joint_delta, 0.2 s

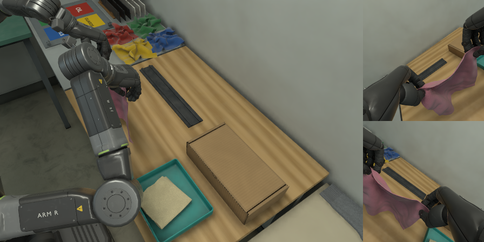R joints 92 28 -52 107 67 -102 63, 479 -58 278, -3 17 -98, 99 14 0, 0, tips 16 47 121, 21 57 125, 4 55 124, -13 52 122, -28 54 110. L joints 121 45 -89 109 87 -75 63, 479 117 278, -3 -17 -98, -99 14 0, 0, tips 10 -50 120, 18 -54 126, 4 -57 126, -13 -48 122, -27 -51 109. Torso joints 258. Base. Camera 298 -649 841, 36 55 -76, 84 -54 0

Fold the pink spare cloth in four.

Rt501512495i499488495m500497499r500500500l500500500 L500500500499501500499500t509480490i502518491m501511495r500500500l500500500 B500500500
